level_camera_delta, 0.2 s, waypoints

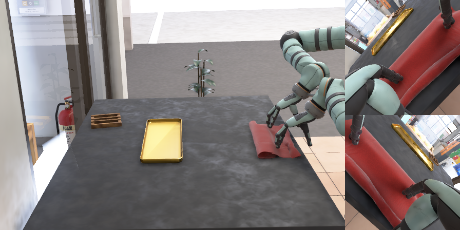R 372 582 1472, 0 100 0, -100 0 5, 81, tips 13 -11 103, 18 88 105, 4 90 105. L 365 583 1311, 0 100 1, 100 0 -5, 81, tips 13 11 103, 17 -86 105, 3 -90 106. Base. Camera 606, -1 34 94, 100 3 0

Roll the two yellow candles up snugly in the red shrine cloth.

R513491499500500500499t500500500i500502499m500499499 L513490499499500500500t500501500i500497498m500500500 B500500500
